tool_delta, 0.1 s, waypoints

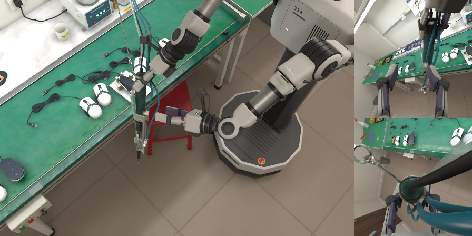R -80 1017 624, -63 72 -30, 34 60 72, 38. L -1 1003 509, -90 27 35, 44 63 64, 62. Camera 1532, 3 90 44, 100 -4 0

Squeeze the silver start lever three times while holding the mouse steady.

R484465483507494503462 L499501500500500500500
